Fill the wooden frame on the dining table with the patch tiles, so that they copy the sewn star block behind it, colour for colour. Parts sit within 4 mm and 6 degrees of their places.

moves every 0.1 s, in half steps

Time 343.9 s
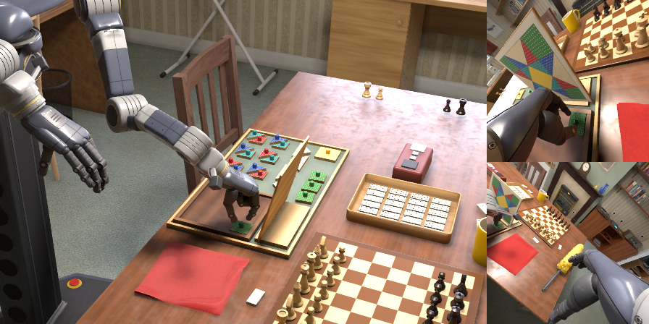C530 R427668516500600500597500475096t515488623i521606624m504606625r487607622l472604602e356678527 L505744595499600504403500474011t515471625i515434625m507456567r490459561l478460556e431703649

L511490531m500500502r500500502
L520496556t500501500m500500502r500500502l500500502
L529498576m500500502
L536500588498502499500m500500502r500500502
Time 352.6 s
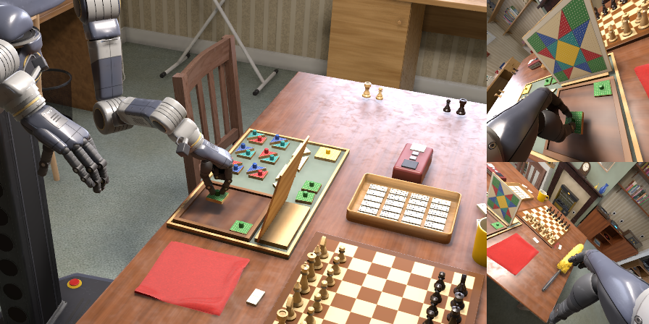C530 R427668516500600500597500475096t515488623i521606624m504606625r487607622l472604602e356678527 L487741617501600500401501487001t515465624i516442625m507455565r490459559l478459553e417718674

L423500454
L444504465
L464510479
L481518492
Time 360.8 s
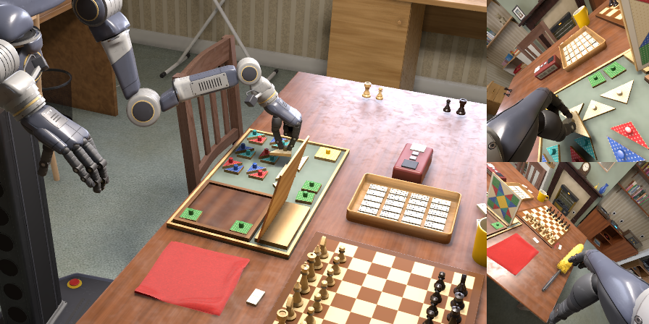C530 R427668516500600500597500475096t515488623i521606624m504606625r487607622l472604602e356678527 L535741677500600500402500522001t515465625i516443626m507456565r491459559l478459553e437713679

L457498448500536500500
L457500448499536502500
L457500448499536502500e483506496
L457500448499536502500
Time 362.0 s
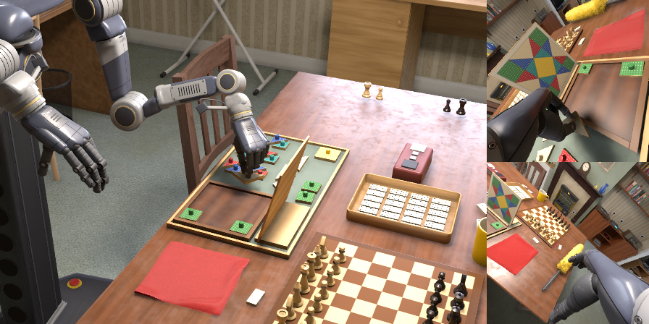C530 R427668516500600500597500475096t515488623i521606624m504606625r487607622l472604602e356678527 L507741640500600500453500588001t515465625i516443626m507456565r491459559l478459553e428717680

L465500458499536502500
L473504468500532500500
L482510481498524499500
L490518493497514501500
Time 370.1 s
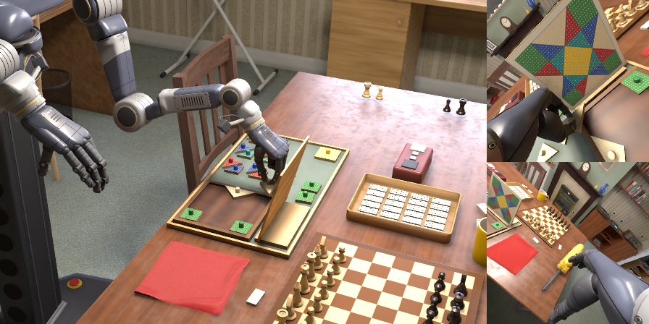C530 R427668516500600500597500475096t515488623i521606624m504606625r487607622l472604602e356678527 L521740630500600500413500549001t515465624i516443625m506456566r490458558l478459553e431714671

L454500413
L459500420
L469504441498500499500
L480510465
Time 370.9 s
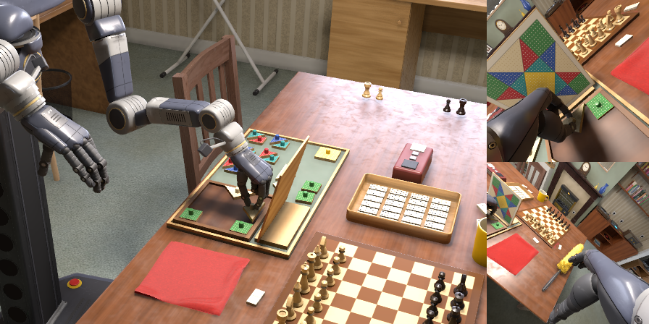C530 R427668516500600500597500475096t515488623i521606624m504606625r487607622l472604602e356678527 L512745611500600500413500549001t515465624i516443625m506456566r490458558l478459553e428714668

hold
hold
L499498504500498500500
L501500506500496500500
L501504506
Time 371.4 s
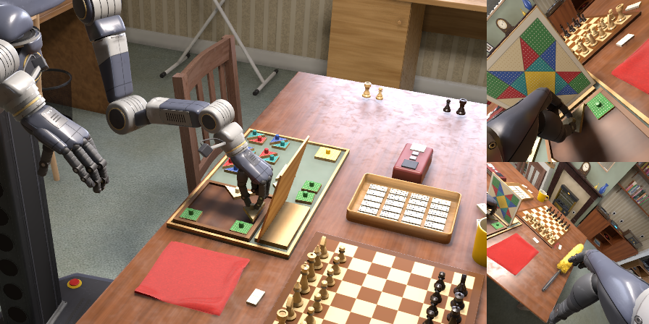C530 R427668516500600500597500475096t515488623i521606624m504606625r487607622l472604602e356678527 L512745611500600500412500548001t515465624i516443625m506456566r490458558l478459553e428714668

L499508504
L499510502
L500508500
L500506500
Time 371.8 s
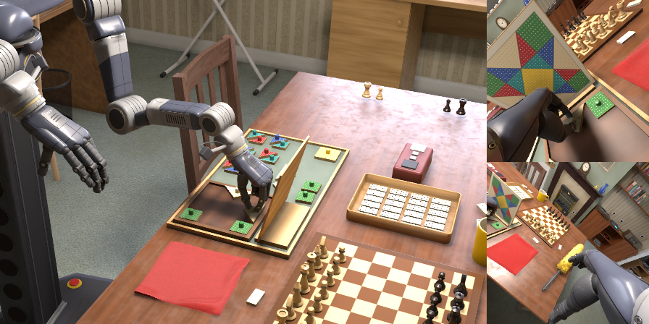C530 R427668516500600500597500475096t515488623i521606624m504606625r487607622l472604602e356678527 L512747611500600500412500548001t515465624i516443625m506456566r490458558l478459553e428714669

L502502501
hold
hold
hold
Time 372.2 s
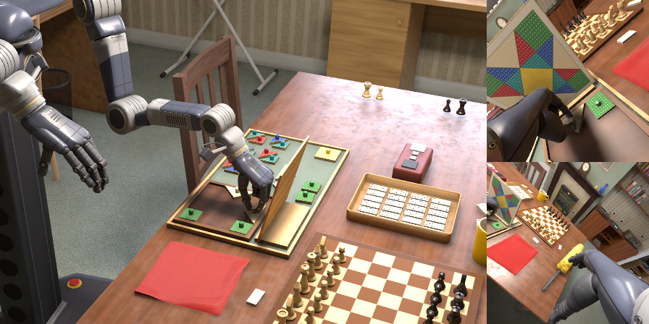C530 R427668516500600500597500475096t515488623i521606624m504606625r487607622l472604602e356678527 L512748611500600500412500548001t515465624i516443625m506456566r490458558l478459553e428714669

L499500502t501497499i500503499
Lt500501500i500499500
Lt500502500i500498500
L498498503t500503500i500497500
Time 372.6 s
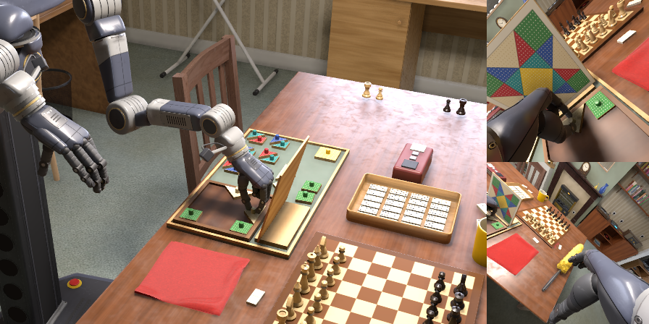C530 R427668516500600500597500475096t515488623i521606624m504606625r487607622l472604602e356678527 L512748611500600500412500548004t515467624i516441626m506456566r490458558l478459553e428714669

Lt500504500i499496500
L499494502t500505500i499493500m500500502r500500502l500500502
L499482502m500499504r500501505l501502503
L499470504500498500500m500500504l500501502
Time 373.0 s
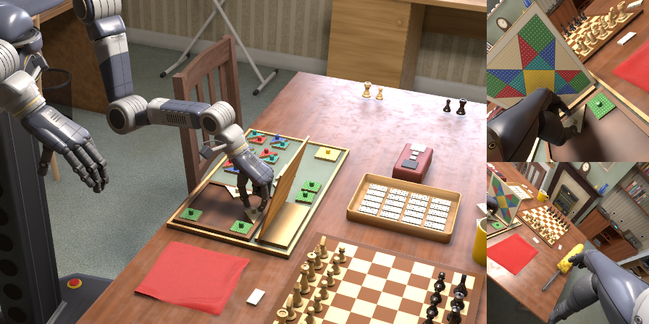C530 R427668516500600500597500475096t515488623i521606624m504606625r487607622l472604602e356678527 L512747611500600500412500548011t515472624i515435625m507456567r490459560l478459554e428714668

L499476516500492500500m500499504r500501505l500500502
L501488532500484500500m500500502r500500502l500500502
L502498556500478500500m500500502r500500502
L503498579500474500500m500500502l500500502
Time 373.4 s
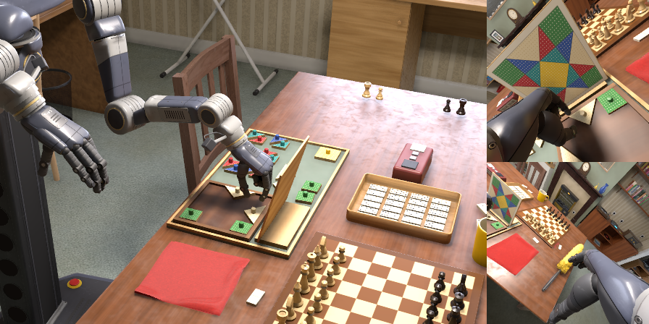C530 R427668516500600500597500475096t515488623i521606624m504606625r487607622l472604602e356678527 L513743620500600500407500536013t515473624i515434626m507456571r490460565l478460557e427715670

L504500596500470500500r500500501l500500502
L507500603500470500500m500500502
L507500603500472500500
L506498604500472500500l501501501
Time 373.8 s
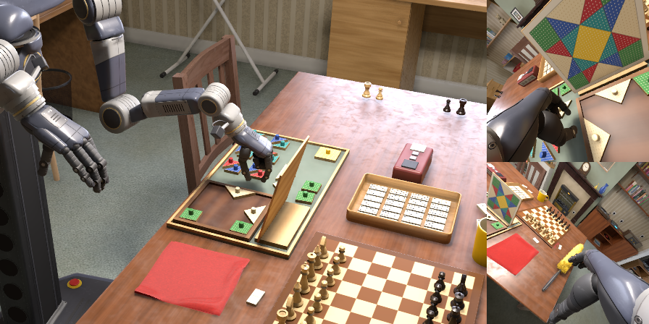C530 R427668516500600500597500475096t515488623i521606624m504606625r487607622l472604602e356678527 L514743642501600500401501514013t515473624i515434626m507456573r490460566l478460559e422717677

L504498603500472500500m500501501
L504500603500472500500
L506500604502472501500
L506500604502470501500
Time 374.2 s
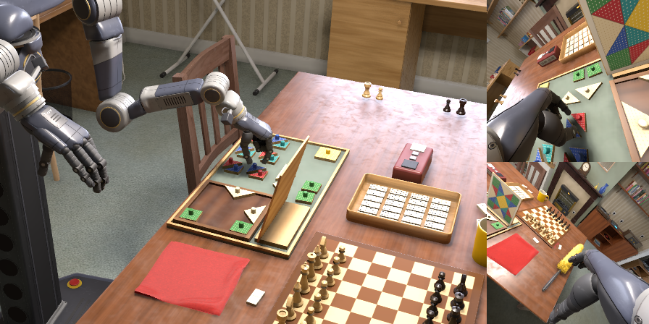C530 R427668516500600500597500475096t515488623i521606624m504606625r487607622l472604602e356678527 L515743664500600500400500492012t515473624i515434626m507457574r490460566l479461560e418719682

L507500603500470500500
L505500601500472500500
L504498603500472500500
L506498604500472500500
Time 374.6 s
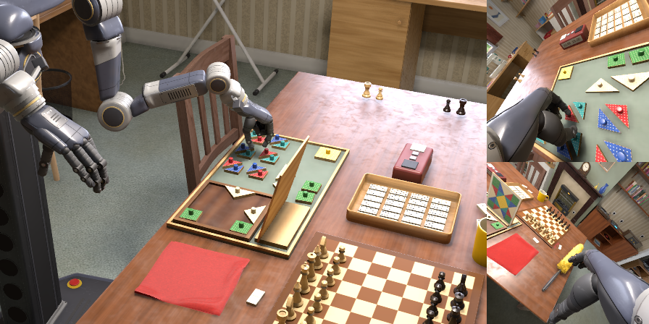C530 R427668516500600500597500475096t515488623i521606624m504606625r487607622l472604602e356678527 L516743687500600499404500470012t515473624i515434626m507457574r490460566l479461560e418719683

L507500603501472498500
L506502600503472499500e519498489
L503508583500476500500
L502514559500480500500
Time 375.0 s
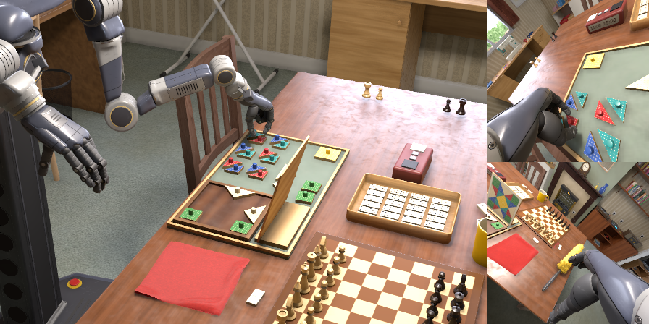C530 R427668516500600500597500475096t515488623i521606624m504606625r487607622l472604602e356678527 L518745706500600500412500453012t515473624i515434626m507457574r490460566l479461560e421719682

L501512534
hold
L498500503
hold
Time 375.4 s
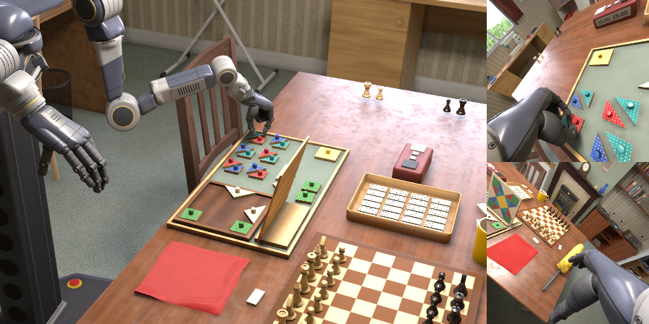C530 R427668516500600500597500475096t515488623i521606624m504606625r487607622l472604602e356678527 L518746709500600500413500450012t515473624i515434626m507457574r490460566l479461560e422718682

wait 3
L497500501
hold
hold
L499500502
hold
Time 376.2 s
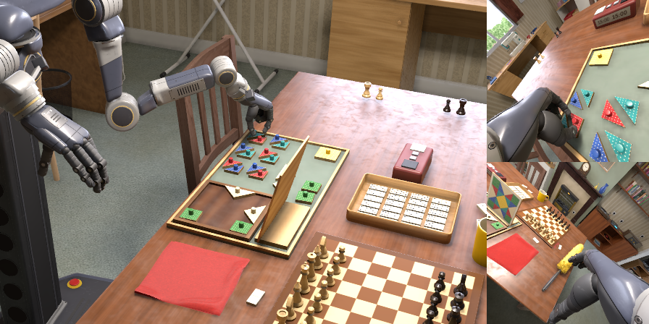C530 R427668516500600500597500475096t515488623i521606624m504606625r487607622l472604602e356678527 L518746709500600500413500450012t515473624i515434626m507457574r490460566l479461560e422718682

L501506503t500495500i500505500
L503516502
L502522504t500495500i500505500
L501520503t500496500i501506500
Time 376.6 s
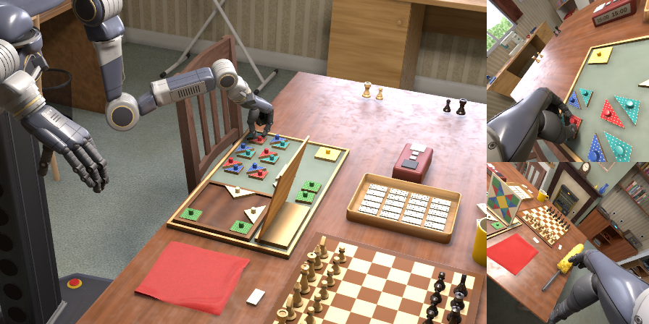C530 R427668516500600500597500475096t515488623i521606624m504606625r487607622l472604602e356678527 L518749709500600500413500450006t515468624i515438626m507457574r490460566l479461560e421719682

L499512502t500496500i501506500
L499504502t500496500i501506500
Lt500499499i500502499
Lt501495498i501506498m500500499r500500499l500500499
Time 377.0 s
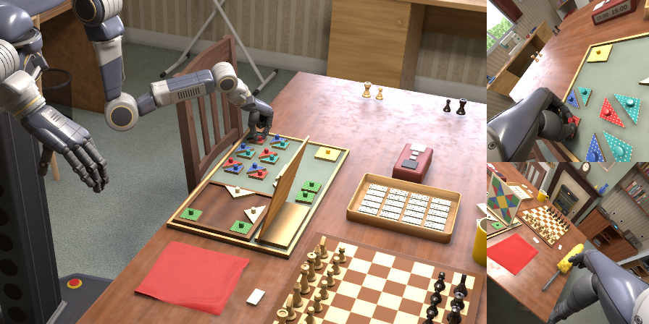C530 R427668516500600500597500475096t515488623i521606624m504606625r487607622l472604602e356678527 L518750709500600500413500450002t515466625i516442626m507457574r490460566l479461560e421719682

Lt501494498i501507497m500500497r500500497l500500497
Lt501493498
Lm500500497r500500497
L499492502m500500497r500500497l501499498
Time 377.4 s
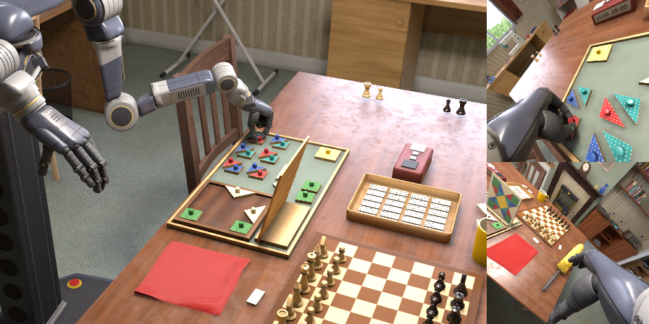C530 R427668516500600500597500475096t515488623i521606624m504606625r487607622l472604602e356678527 L518751709500600500413500450001t515466624i516443625m507457571r490460563l479461557e421719682

L499478502m500500497l501499498
L499468494500504500500
L497464483500514500500m500500497r499499498l500500498
L494466462500526500500
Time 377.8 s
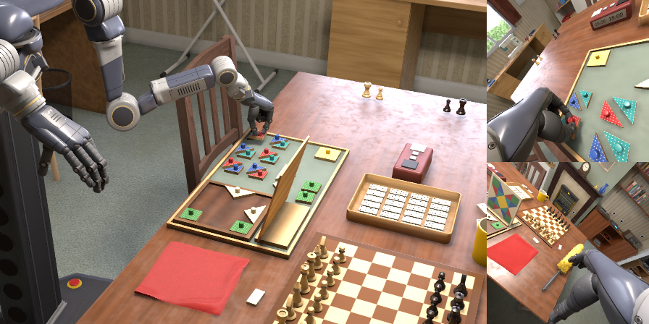C530 R427668516500600500597500475096t515488623i521606624m504606625r487607622l472604602e356678527 L518744707500600500411500454001t515466624i516443625m507457568r490460560l479460555e422718682

L491472441500532500500
L487484425499536502500m500499498r500499499l500499499
L487494415499538502500
L487498410498538499500
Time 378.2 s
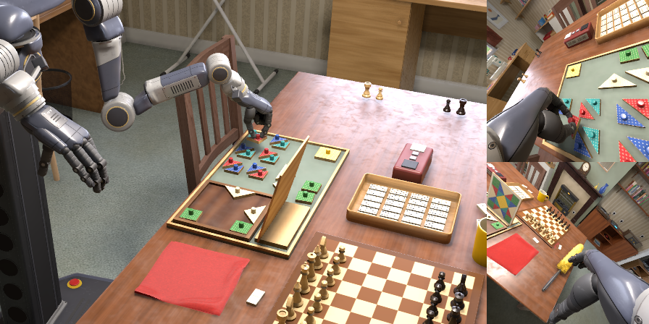C530 R427668516500600500597500475096t515488623i521606624m504606625r487607622l472604602e356678527 L516741691500600501402500479002t515466624i516443625m507456565r490458559l478459553e419719683

L487500410498536499500
L487500410500536500500
L487500410499536502500
L486500412499538502500
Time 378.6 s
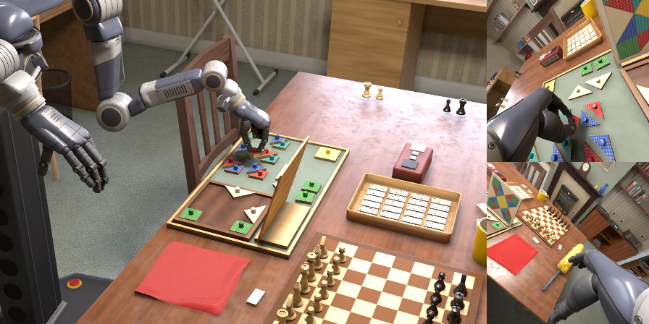C530 R427668516500600500597500475096t515488623i521606624m504606625r487607622l472604602e356678527 L514741671500600501400500507002t515466624i516443625m507455565r490458559l478459553e417719683

L486498412498538499500
L487498410498536499500
L487500410500536500500
L487500410499538502500
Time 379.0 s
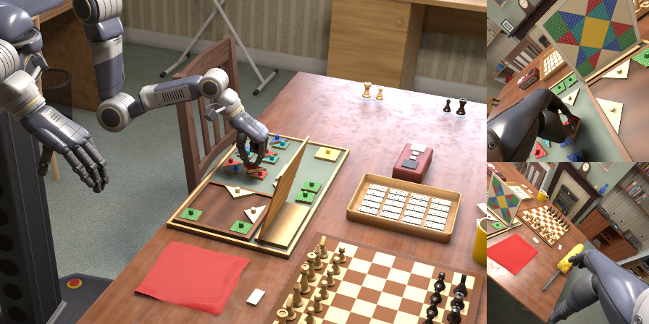C530 R427668516500600500597500475096t515488623i521606624m504606625r487607622l472604602e356678527 L511741653500600501405500531002t515466624i516443625m507455565r490458559l479459553e419719682

L486498412497538501500
L486498412498536499500
L486498412500536500500
L487498410500536500500e524488468
